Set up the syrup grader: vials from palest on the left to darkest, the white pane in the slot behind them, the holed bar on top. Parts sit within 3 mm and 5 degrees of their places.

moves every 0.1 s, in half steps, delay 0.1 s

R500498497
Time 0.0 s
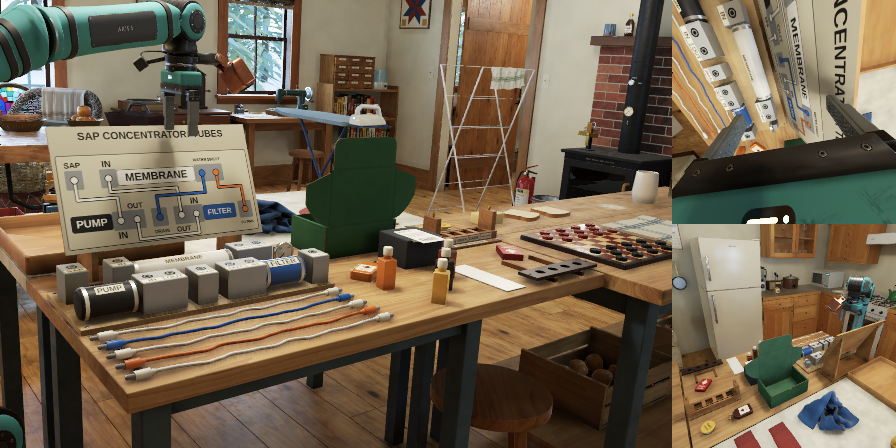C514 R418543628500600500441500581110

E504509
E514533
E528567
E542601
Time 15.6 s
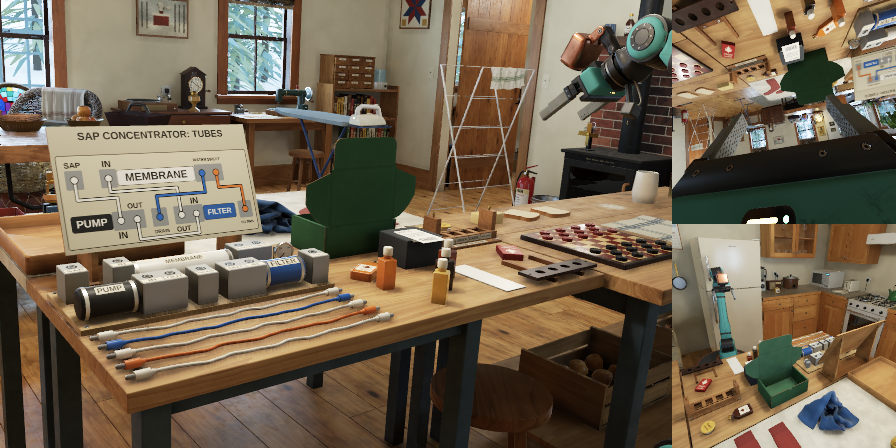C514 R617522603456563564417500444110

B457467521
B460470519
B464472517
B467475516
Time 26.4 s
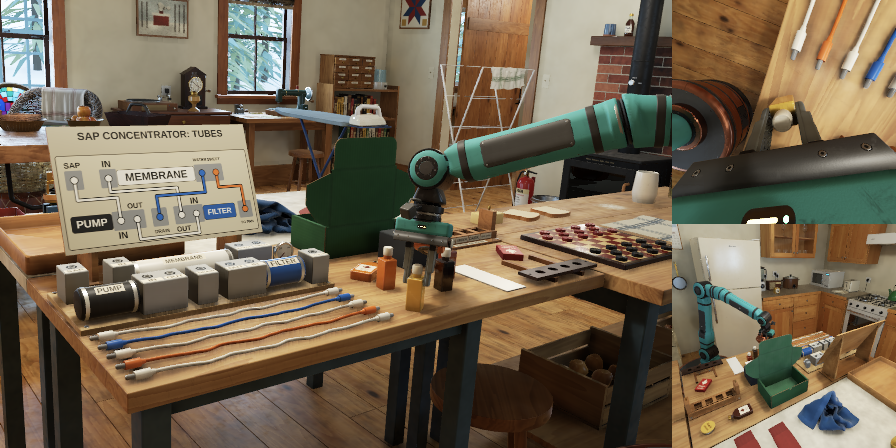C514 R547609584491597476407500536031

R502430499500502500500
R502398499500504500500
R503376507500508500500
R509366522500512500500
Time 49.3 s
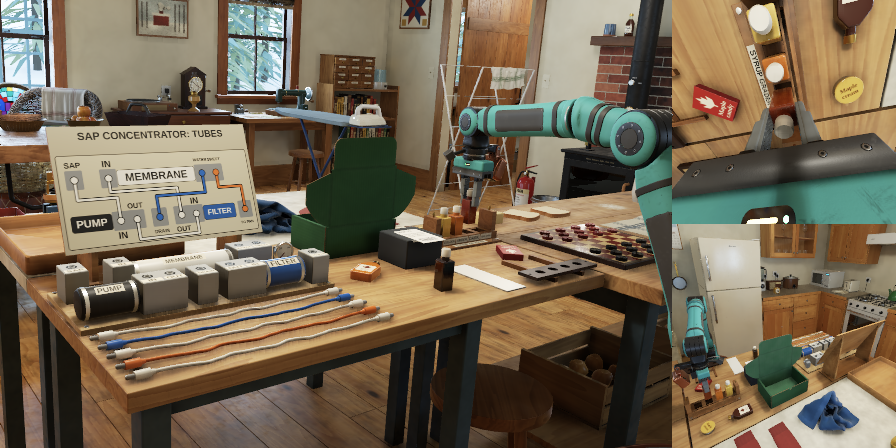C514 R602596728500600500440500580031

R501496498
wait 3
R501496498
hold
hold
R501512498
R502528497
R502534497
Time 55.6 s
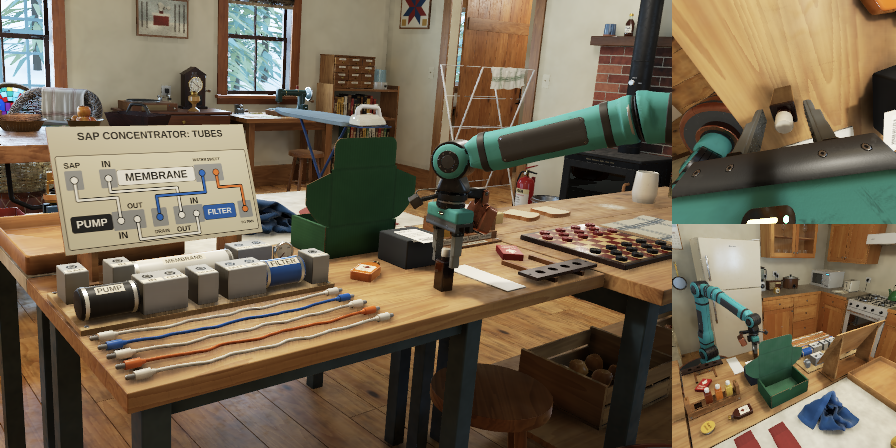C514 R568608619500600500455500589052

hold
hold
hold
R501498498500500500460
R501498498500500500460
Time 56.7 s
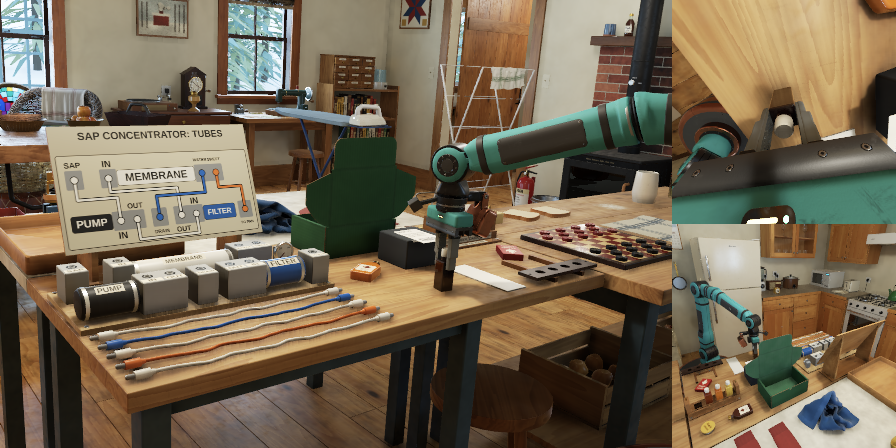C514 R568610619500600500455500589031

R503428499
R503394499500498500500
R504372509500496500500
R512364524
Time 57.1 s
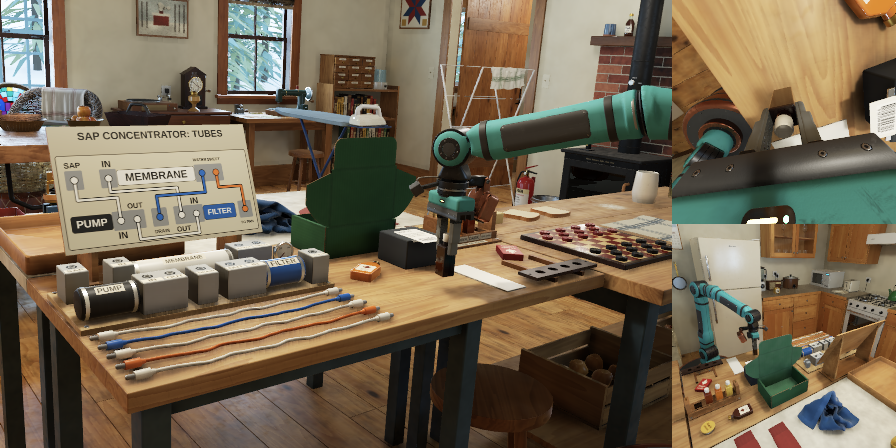C514 R568598619501600500455500589031

R523378552500494500500
R534404583
R542436608500494500500
R549466624
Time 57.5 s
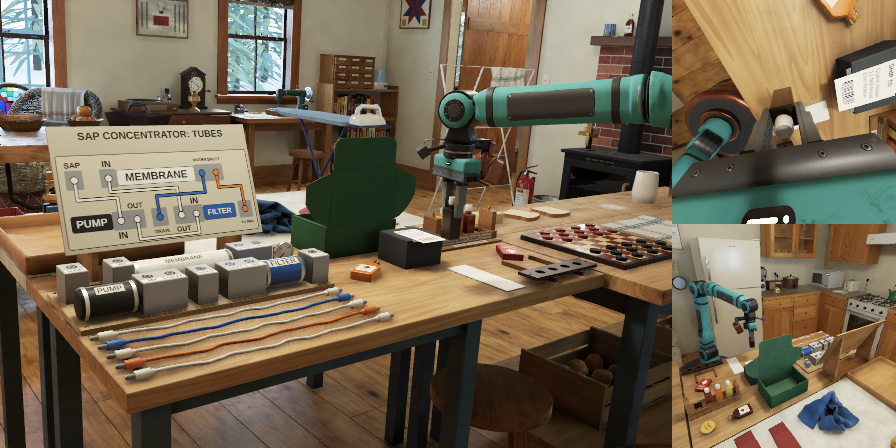C514 R571580628500600500452501588031

R553484632502496501500
R554494633502496501500
R555496634502496501500
R554498635503494499500
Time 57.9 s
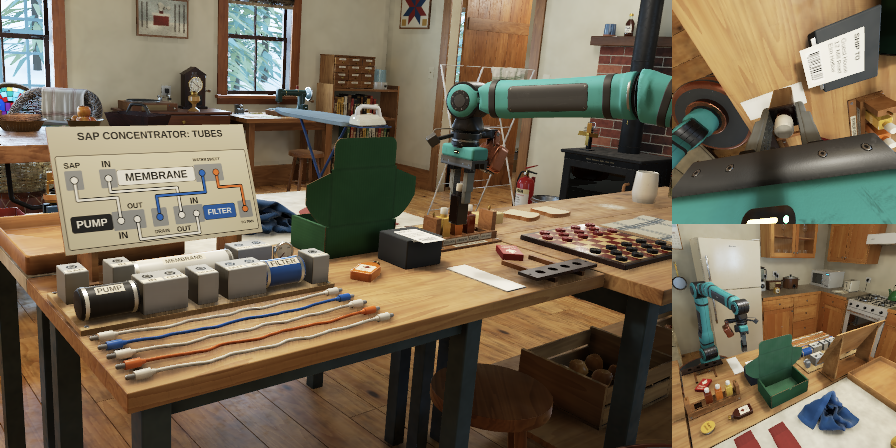C514 R579577649500600499450501587031

R555498636
R554498636501496498500
R554498635500496500500
R554498635500496500500
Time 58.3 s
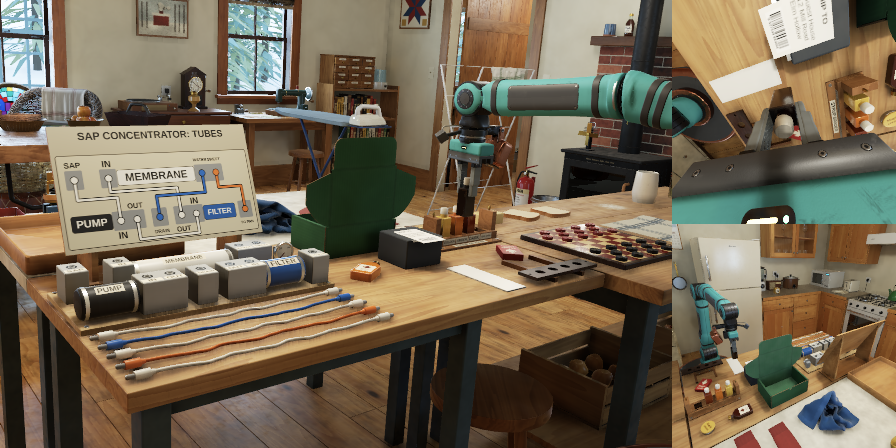C514 R587577671500600500448501585031

R554500637502496501500
R555498635503496499500
R554498636503496499500
R554498634501496498500
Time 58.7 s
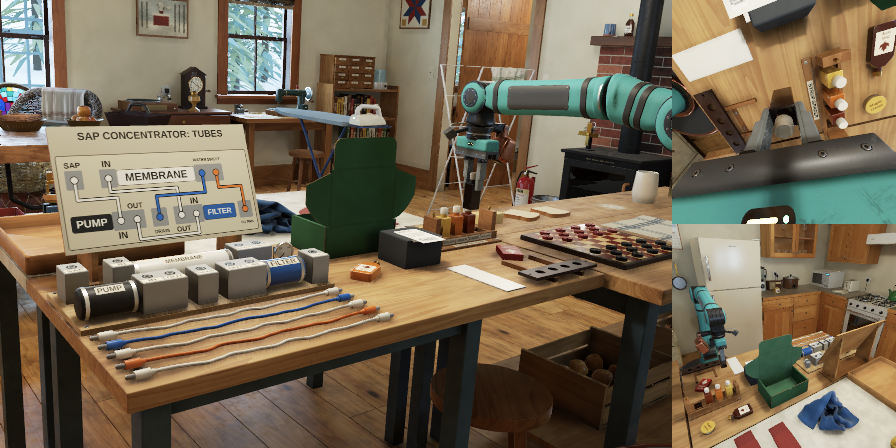C514 R595577693500600500446500584031

R555498636500496500500
R554498636500496500500
R553506634502496501500
R553520629502494501500
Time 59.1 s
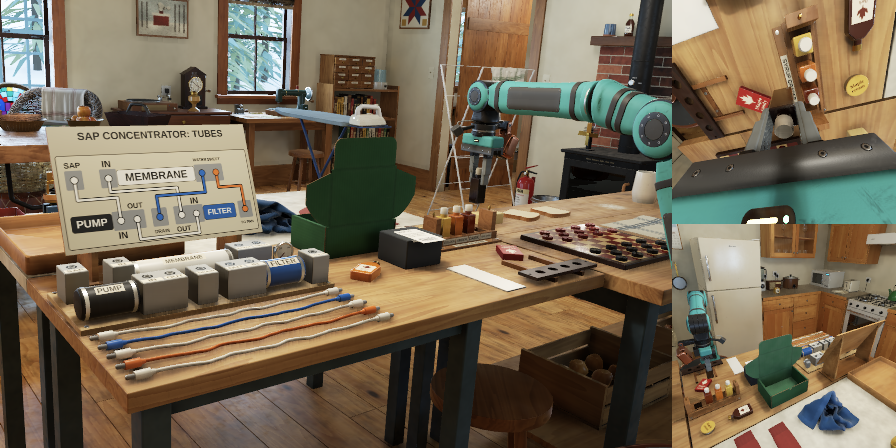C514 R604577715500600499444501583031

R546548614
R538578589500494500500
R526590557
R513582529
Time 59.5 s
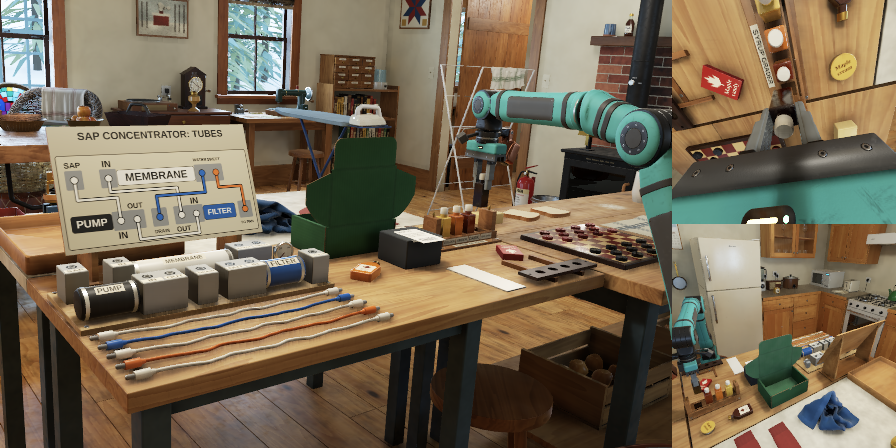C514 R611586733500600499441500581031

R507558510
hold
hold
R503500500
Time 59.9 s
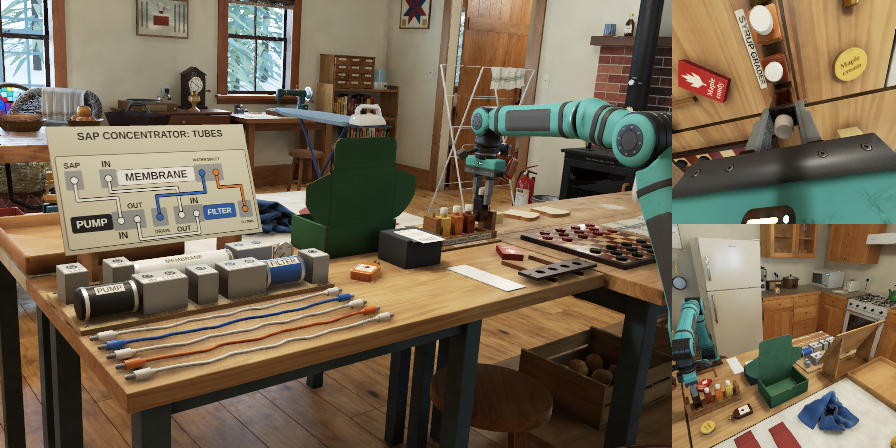C514 R612596735500600499441501581031

hold
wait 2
R501514498
R501528498
R501536498
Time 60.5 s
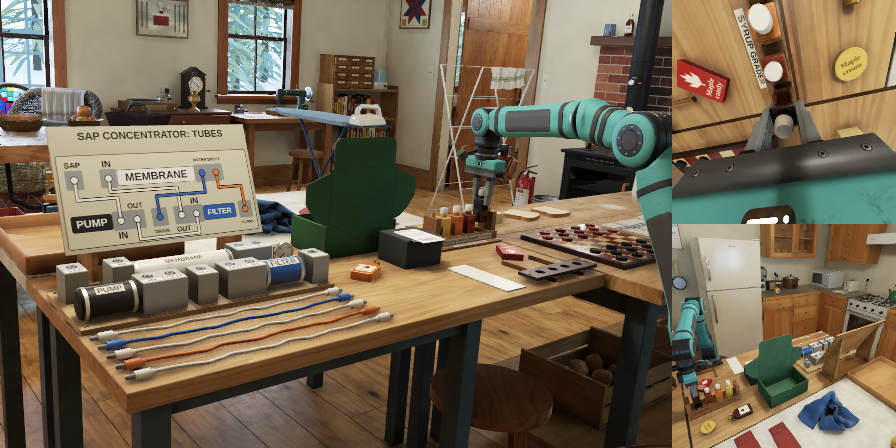C514 R612596735500600500441500581031

R501530498
R504524498
R503520500
R504520498
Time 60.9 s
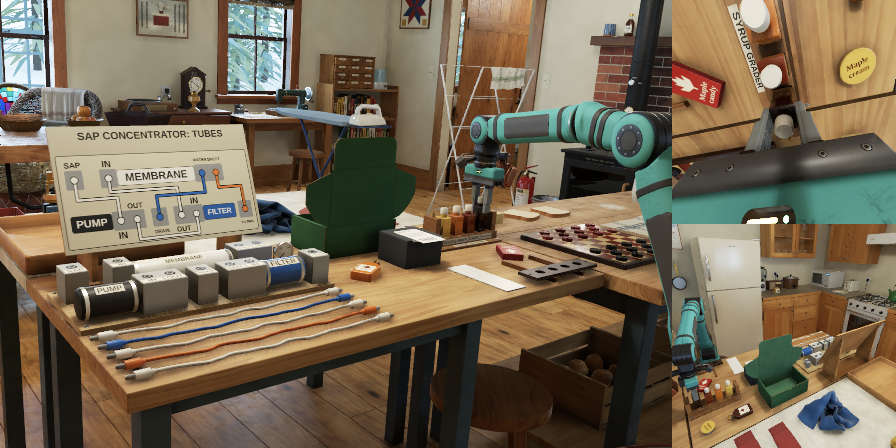C514 R611602735500600499441500581031

R501520498
R501516498
hold
R503500500
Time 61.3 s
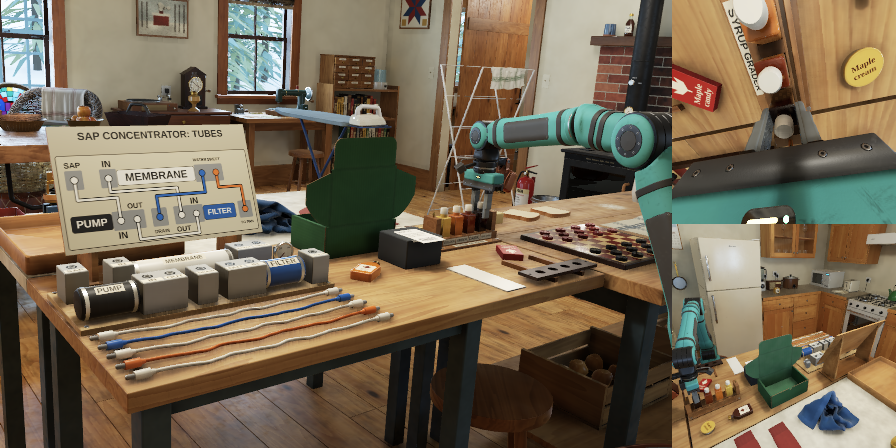C514 R612606735500600499441500581031

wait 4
R503498500
hold
hold
R503500500501500498540
R504500498501500498540
R504500498500500500540
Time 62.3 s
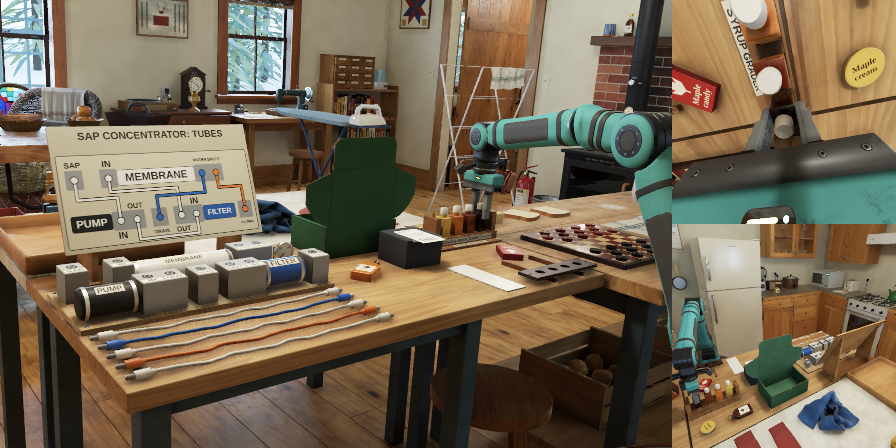C514 R612606735500600500441500581036

R504496498500500500526
R503496500
hold
R501484498
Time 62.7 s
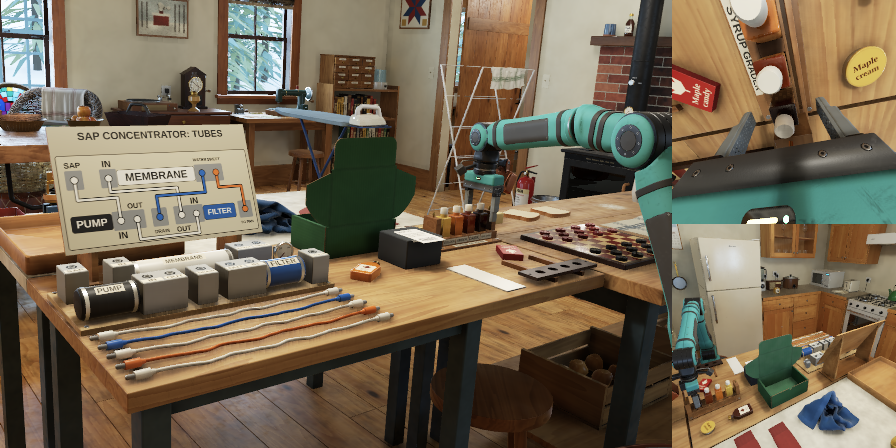C514 R612606735501600500441501581084

R501460498
R502430494502494501500
R502404487502486501500
R499402464500474500500
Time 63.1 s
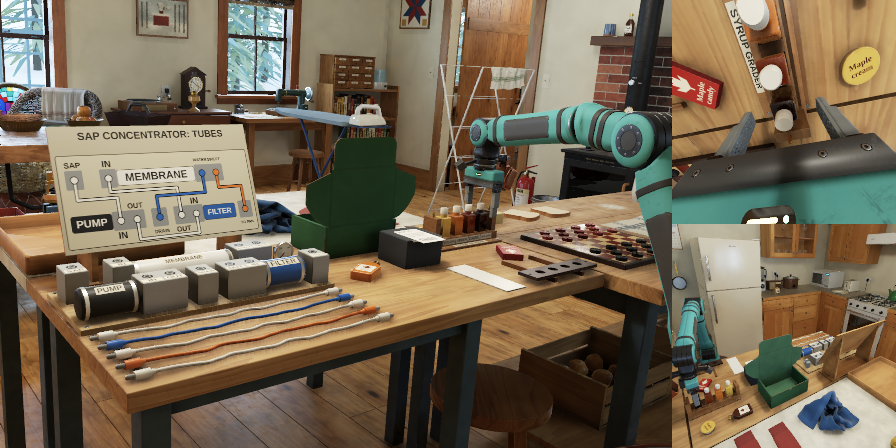C514 R612602735501600500440500580084

R495418435500462500500
R489446404500454500500
R487470379500450500500
R488484364500450500500
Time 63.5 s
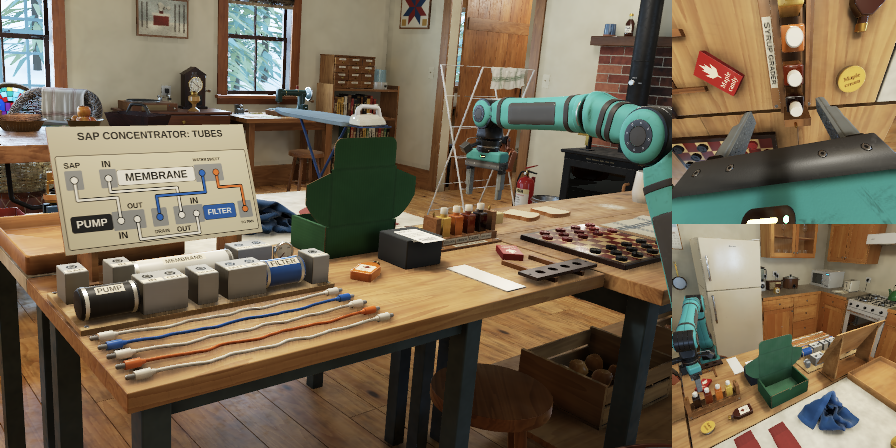C514 R611589727501600500427500568084

R487492356498450501500
R485496352498450501500
R483498351498448501500
R485498351500448500500
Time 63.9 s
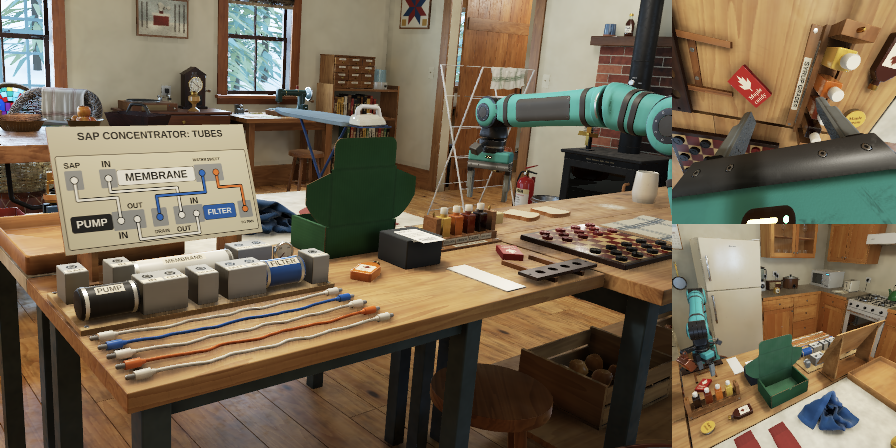C514 R608587705500600500411500545084

R485498350500448500500
R486496351500450500500
R485496351499450502500
R484498353498450502500
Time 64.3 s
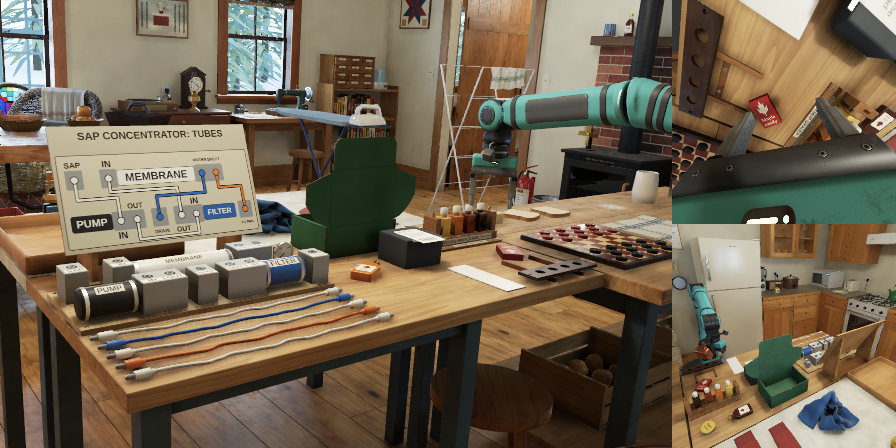C514 R605587681501600501402501517084

R484498353498450502500
R485506360500450500500
R487518371500448500500
R490538390500448500500
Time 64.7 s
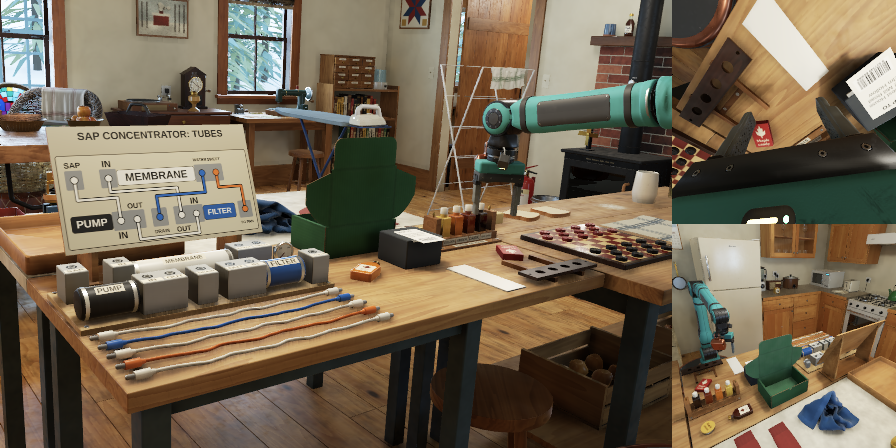C514 R602587657500600501401500489084

R492560413498450500500
R496582437498450501500
R498604461497452501500
R500606478499456502500
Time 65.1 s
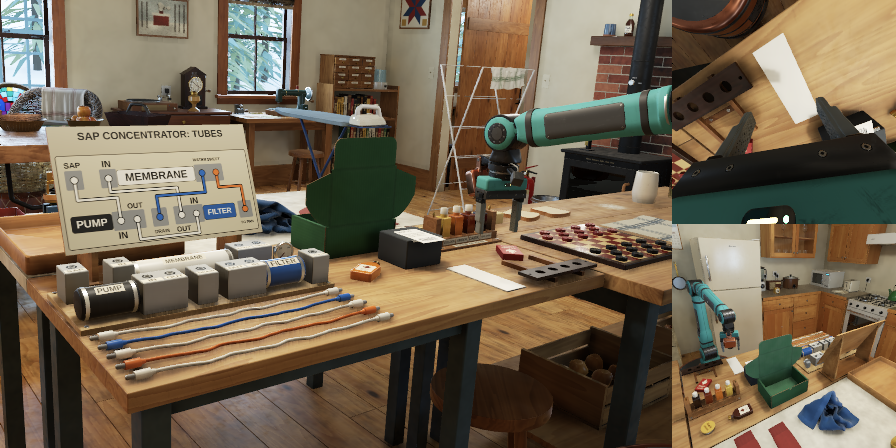C514 R600596642500600501408501461084

R500592491500464500500
R502562497500476500500
R502532497
hold
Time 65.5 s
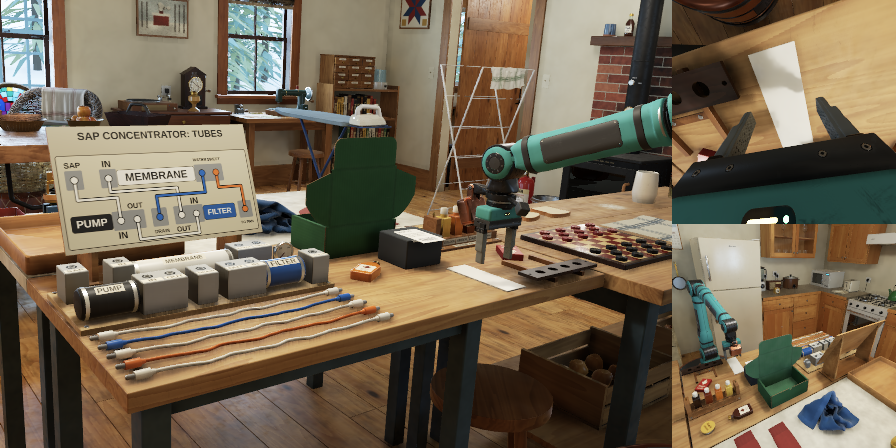C514 R600611639500600500419500442084

hold
R503498500
hold
R503500500
R501514498
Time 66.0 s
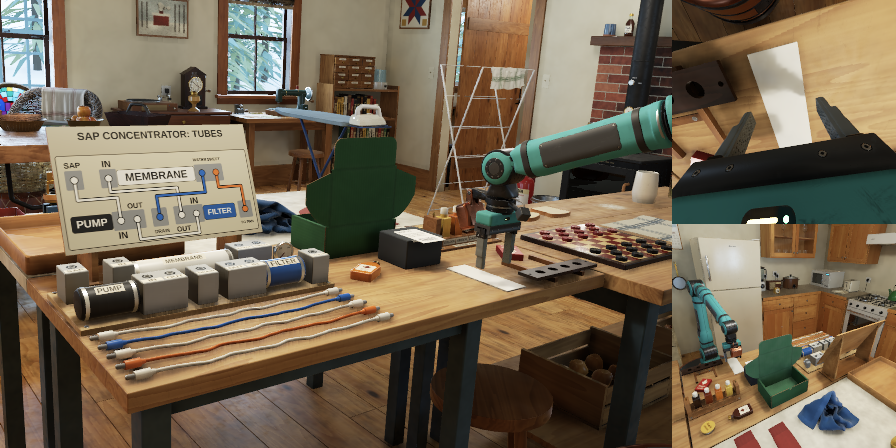C514 R600613639500600500420500441084

R500530500
R500542500
R502542501
R503536500
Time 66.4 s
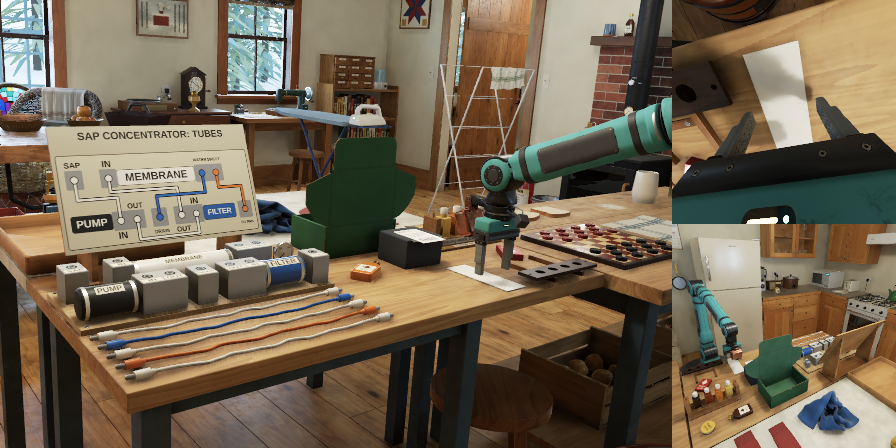C514 R600618639500600500420500441084

R503526500
R501516498
hold
hold
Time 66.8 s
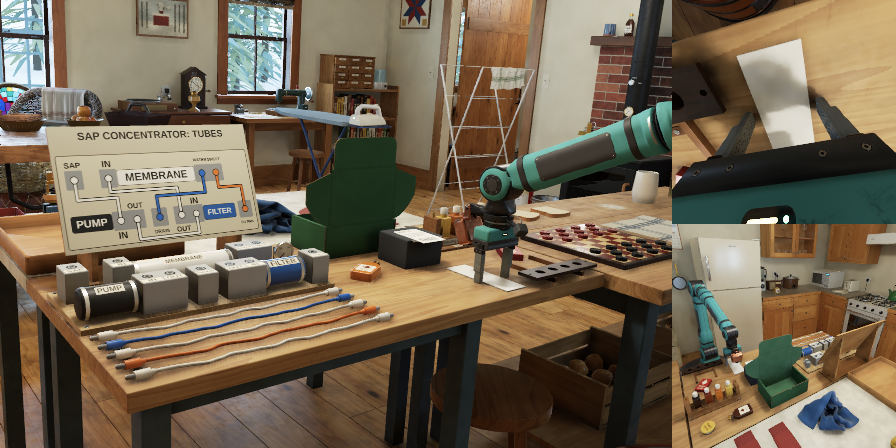C514 R600623639500600500420500441084

hold
R503498500500500500460
R503498500500500500460
R503498500500500500460
R503498500500500500490
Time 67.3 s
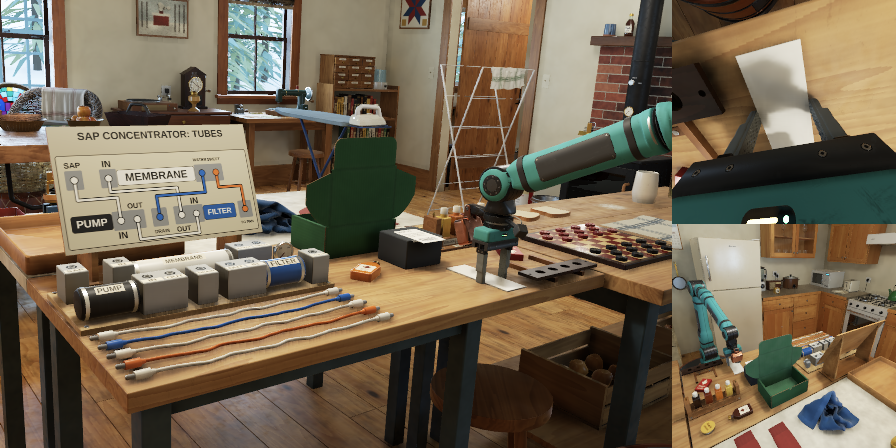C514 R600623639500600500420500441067

R501494498500500500490
R501480498500496500490
R501462496500492500500
R495450486500478500500
R488448473499468502500
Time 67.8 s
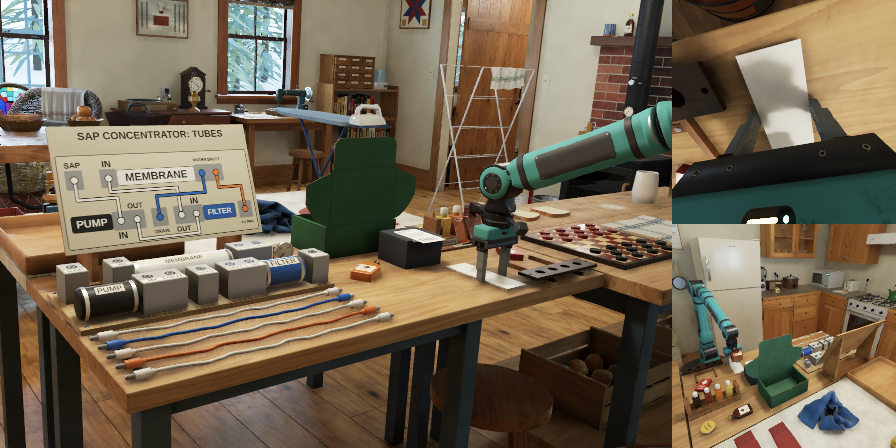C514 R600621639500600500421500439067

R477458458499458502500
R469468445500454500500
R462480433500452500500
R459490425500452500500
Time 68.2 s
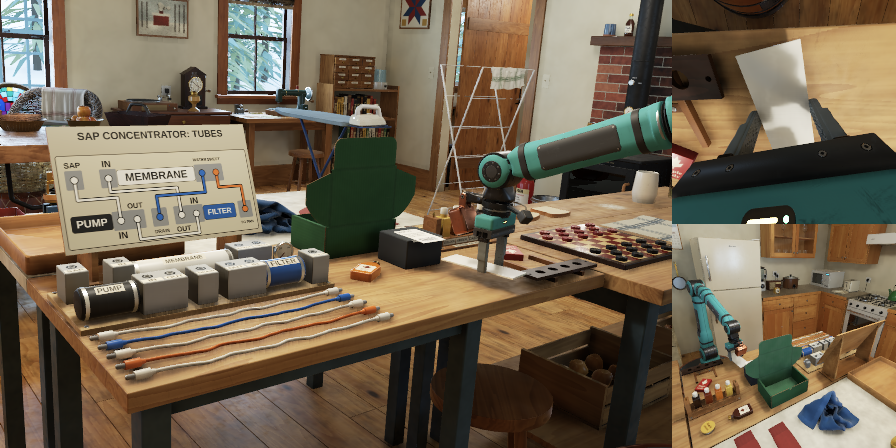C514 R597614634500600500435500424067

R456496421498452501500
R455498420499452503500
R454496418499452503500
R455496417498452501500
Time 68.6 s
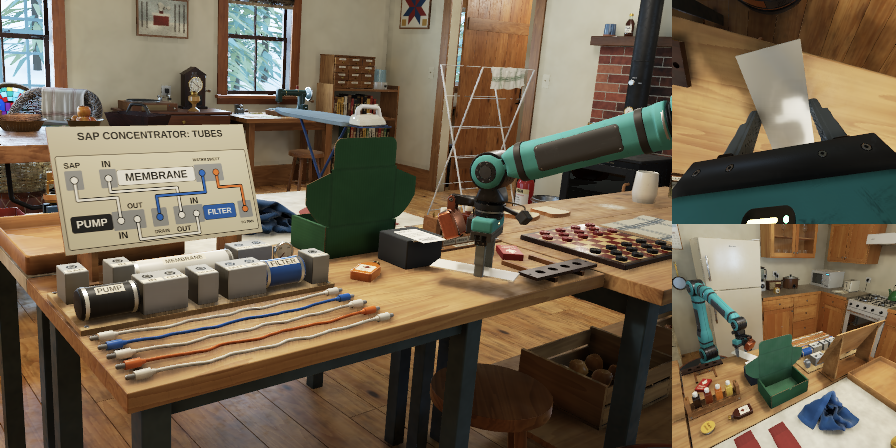C514 R589613622500600500457500409067

R455496417498452501500
R454498418500452500500
R454498418500452500500
R454498418500452502500
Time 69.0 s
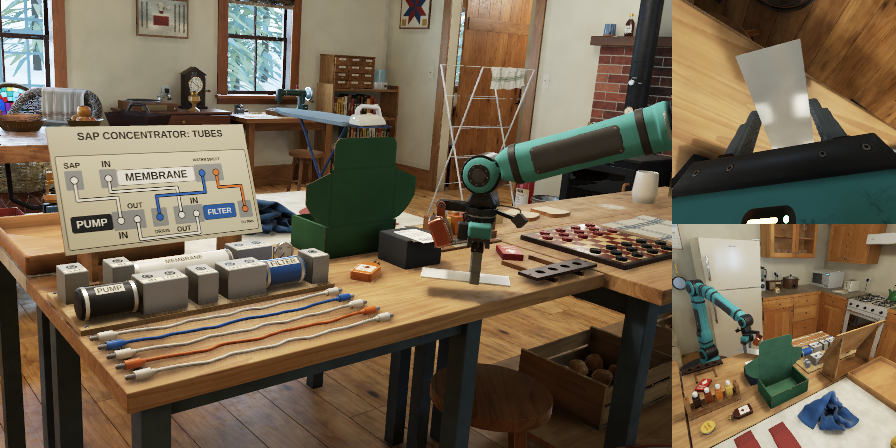C514 R582613608500600500483500401067

R456500422498452502500
R458504425498452502500
R463514434498452500500
R470526444498452500500
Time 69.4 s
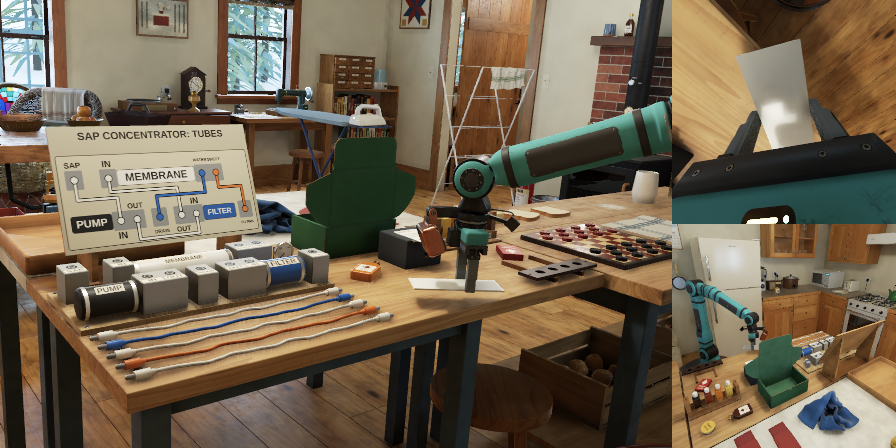C514 R574613596500600500511500401067

R479536460500456500500
R486540472500464502500
R494536486499476502500
R498530493500486500500
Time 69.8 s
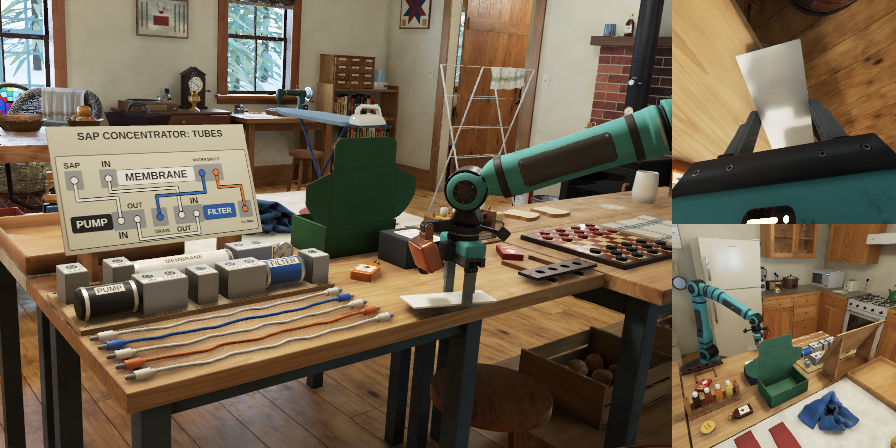C514 R570618588500600500535500406067

hold
hold
R503500499
hold
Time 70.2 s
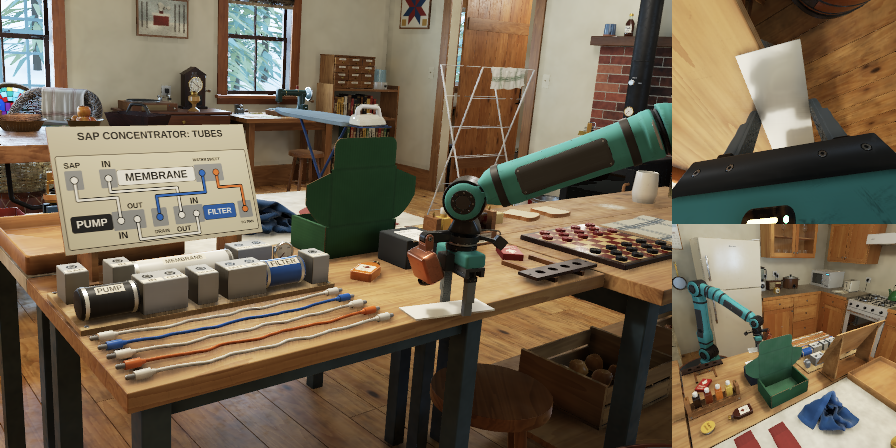C514 R569623587500600500541500409067

hold
R503498499500500500515
hold
hold
hold
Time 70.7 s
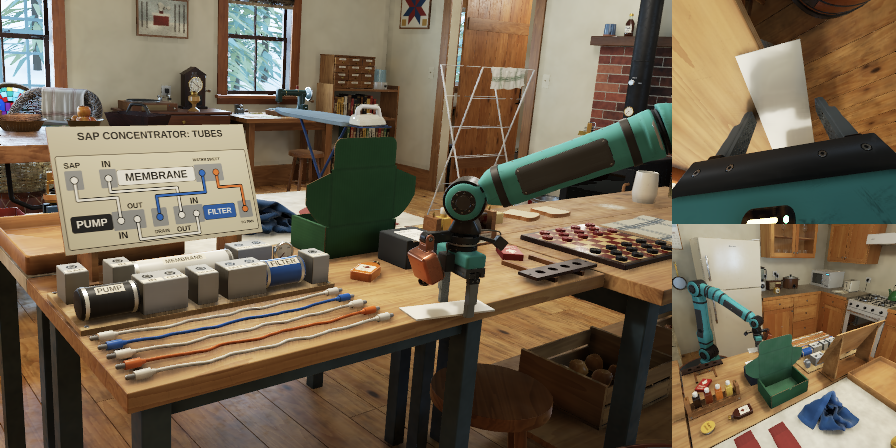C514 R569623587500600500541500409082

R501498498504500502500
R502498496511500505500
R500498496521500512500
R501498494532500517500
R501496492542500519500
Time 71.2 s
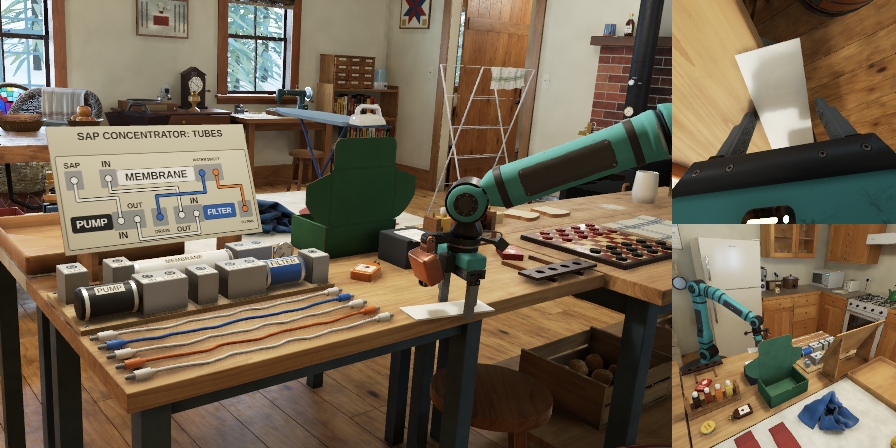C514 R569623587498600505541505409082

R500496491546498520500
R500496489547498521500
R499494488547498523500
R499494488547500523500
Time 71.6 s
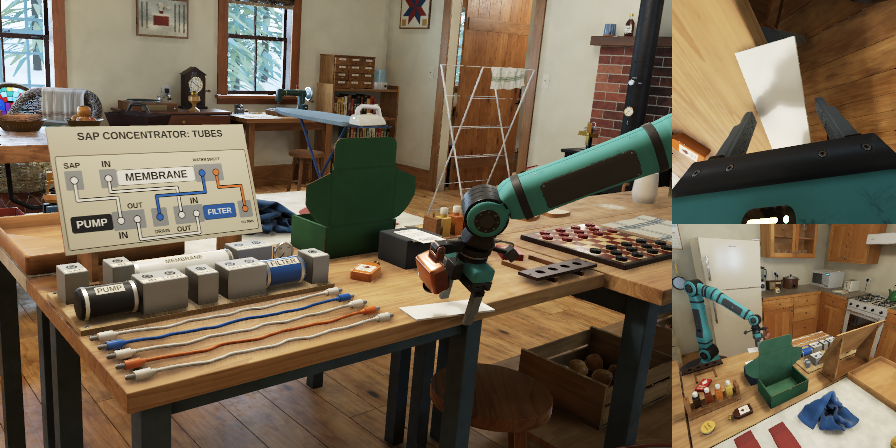C514 R569623586488595528539531413082

R499494488546500523500
R498494490547500522500
R500494491547500521500
R500496491547500521500
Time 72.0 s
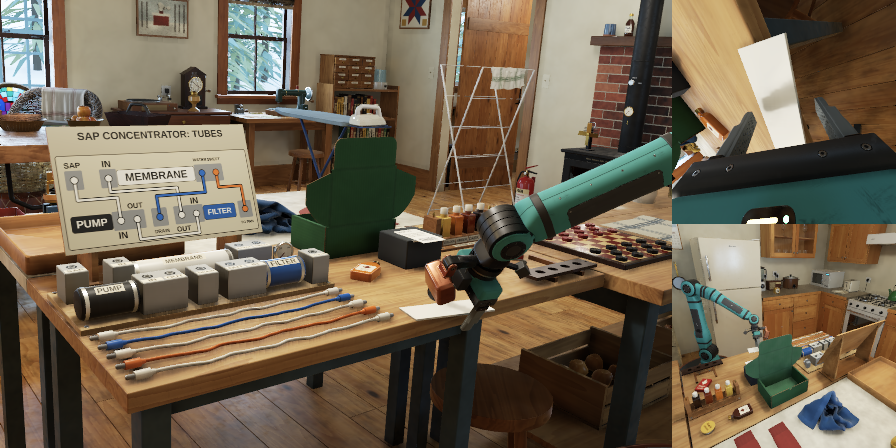C514 R568622584477582552534557425082

R500496491547500521500
R499496493547500521500
R499498493547498521500
R499498493547498521500
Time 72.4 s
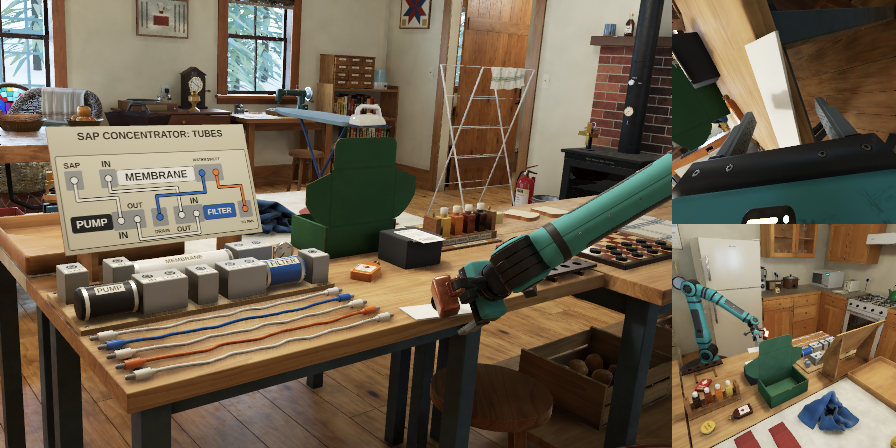C514 R568622583469563571526578443082

R498498490547498522500
R498498490547500522500
R499498488547500522500
R499498488547500522500
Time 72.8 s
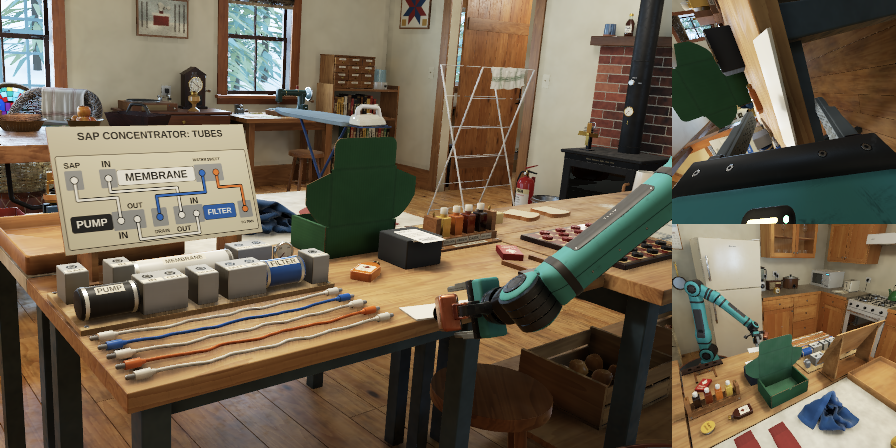C514 R568622582462538584516592465082

R501498489547500522500
R501498489542500519500
R502498492533500515500
R501496494522500510500
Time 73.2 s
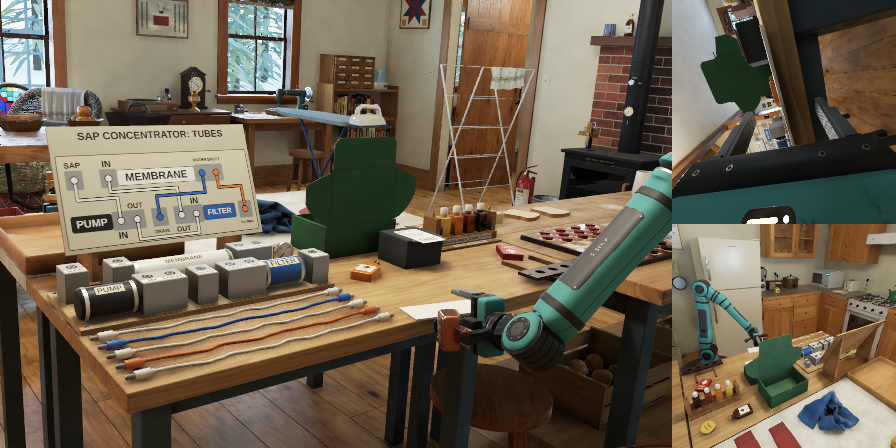C514 R567622580459511591505599490082

R502498496513500506500
hold
hold
hold
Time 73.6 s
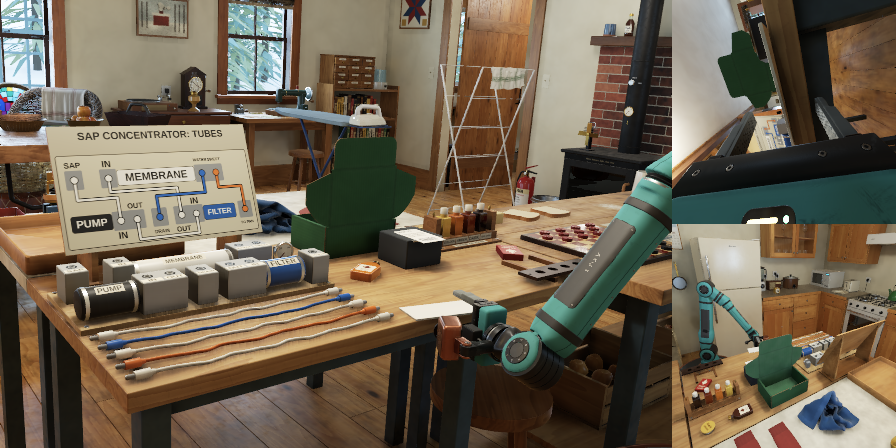C514 R567622579459500591500600500082

hold
R502498501500500500460
R503498500500500500460
R503498500500500500460
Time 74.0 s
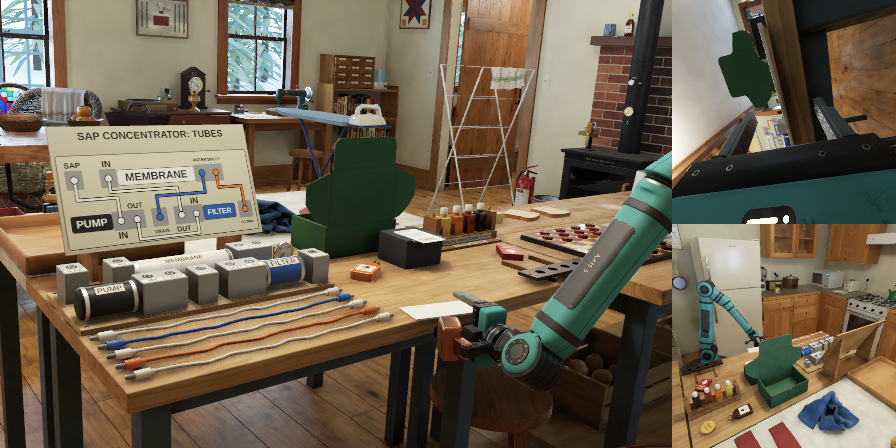C514 R567622579459500591500600500068

R502498499500500500460
R502496499500500500461
hold
hold
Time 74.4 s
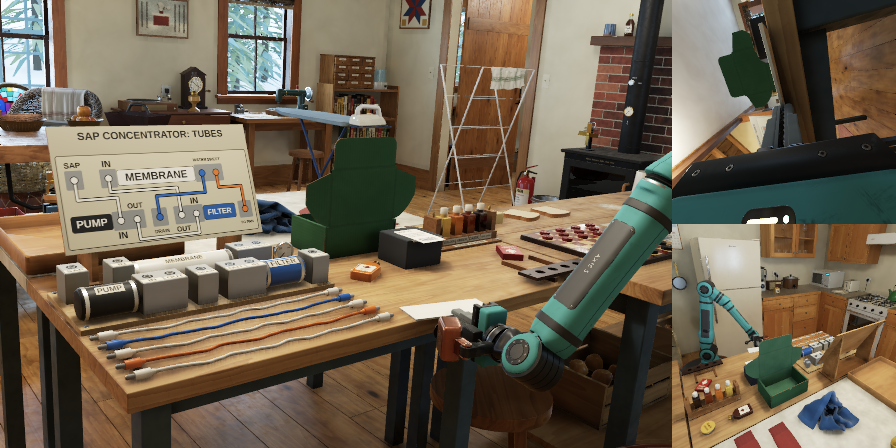C514 R567622579459500591500600500003

R501498502
R501486502499500498500
R501464502495500496500
R502434499487498493500
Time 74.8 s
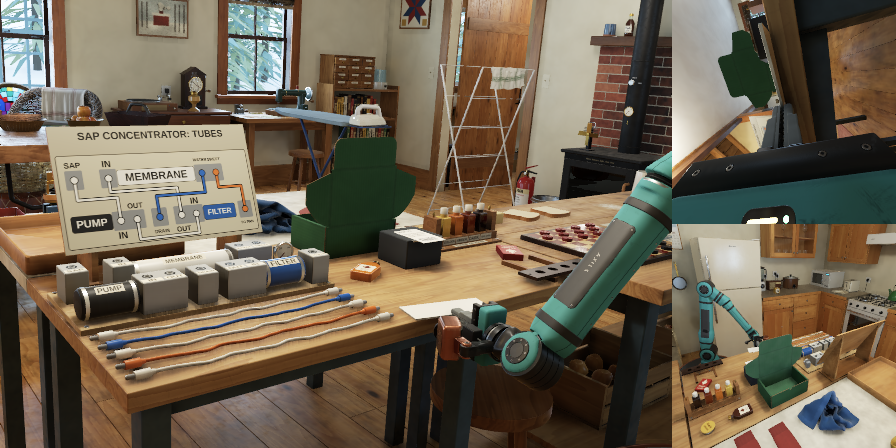C514 R567621579459501591501600500003

R503404498474496488500
R501382499465494481500
R503372500459494478500
R503372502457494478500
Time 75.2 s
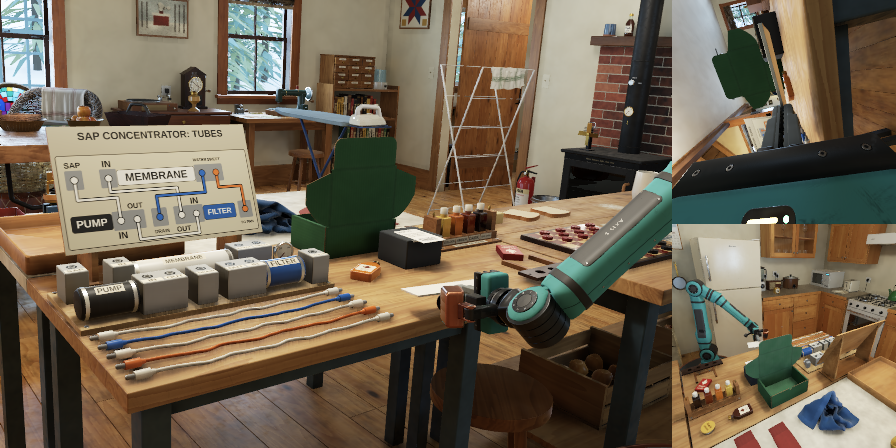C514 R567607579458516589509599486003

R505378508458494476500
R506388518458494477500
R507400530458494477500
R510412544458494476500
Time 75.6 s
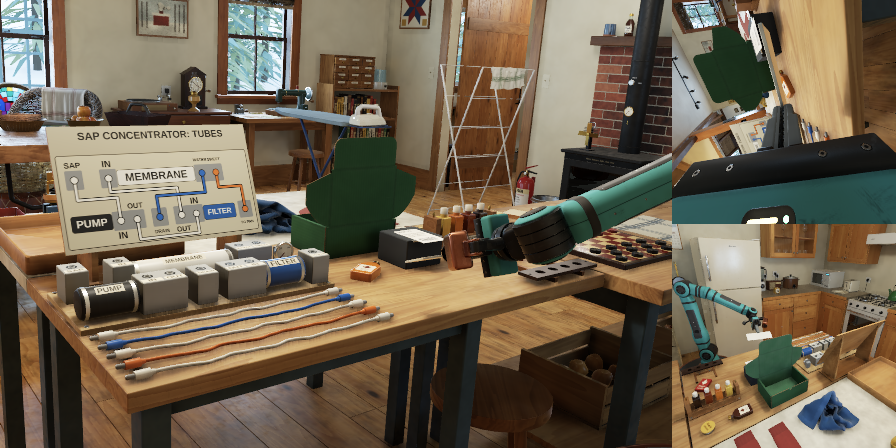C514 R568588581460543581522590464003

R513426555458492476500
R515436566458492476500
R517450577457494478500
R520462591457494477500
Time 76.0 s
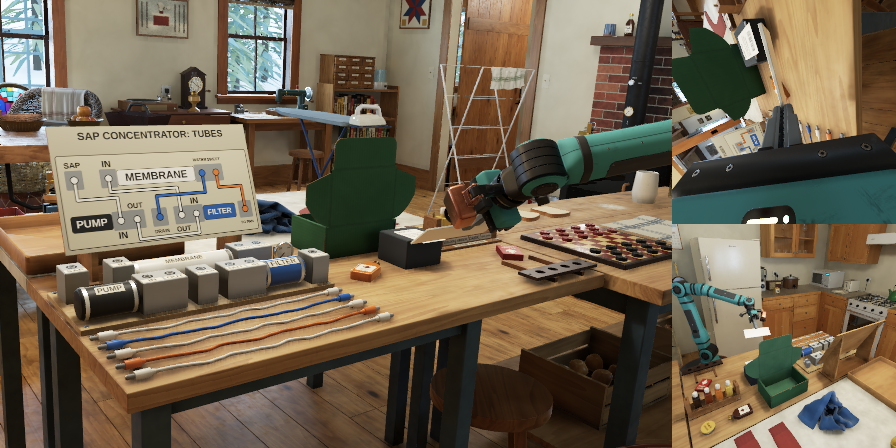C514 R570577590465566567536575445003

R521476604459496476500
R523486615459494476500
R525494623459494475500
R528500629458494477500
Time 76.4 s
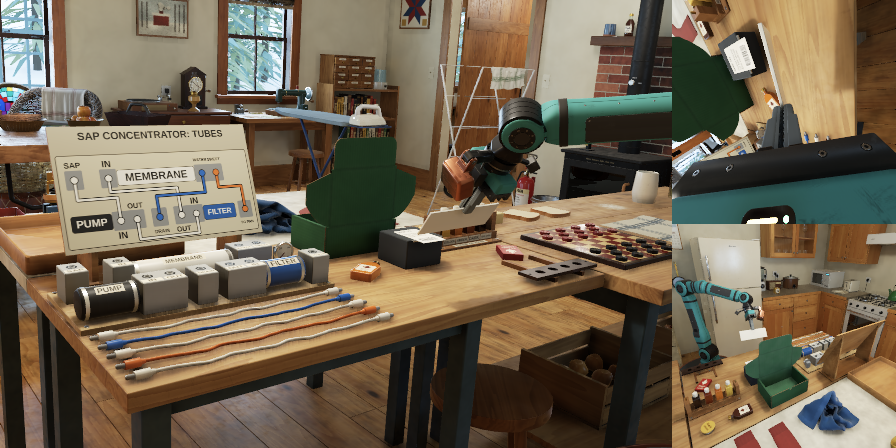C514 R573573607473584548546554430003

R528502631458494477500
R529502633461496476500
R527500635464496478500
R528500636468496480500
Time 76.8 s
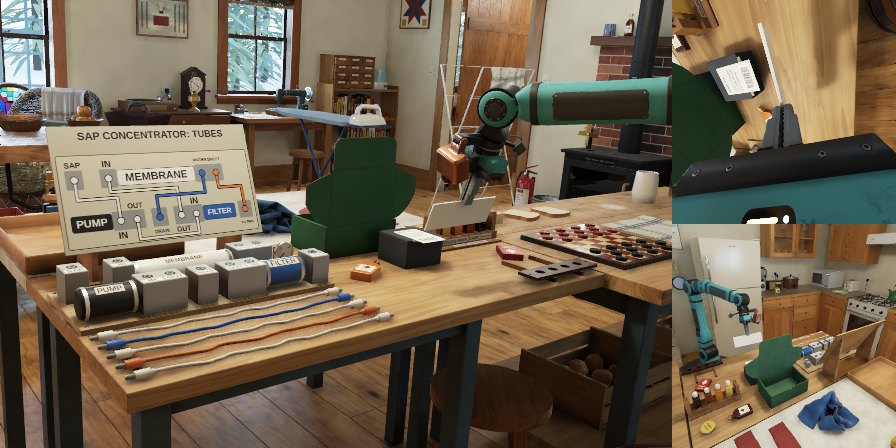C514 R577574628484595526554530422003

R527500636473496483500
R528500634476496486500
R527498635480498486500
R525498636482498487500
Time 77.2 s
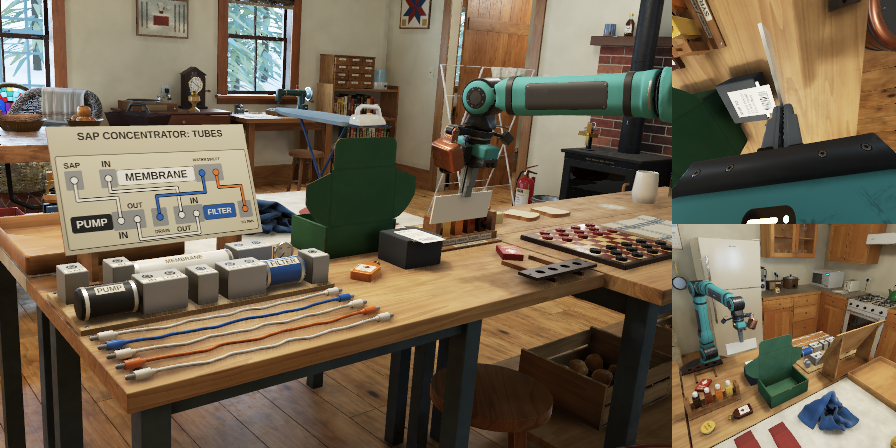C514 R581574650492599509558512419003

R525498639485498489500
R525498639489498492500
R526498641
R526498641497500498500
